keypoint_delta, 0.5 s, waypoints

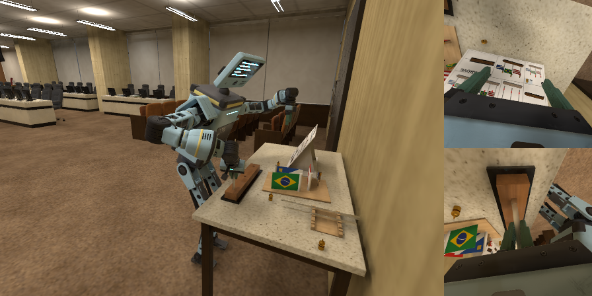R 69 449 944, 13 81 57, -98 1 22, 11. L 492 278 1517, 1 100 0, 44 0 90, 110. Base. Camera 568, 1 31 95, 100 -2 0

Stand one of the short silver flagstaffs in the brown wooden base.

R500514500496501501505501499 L500500500
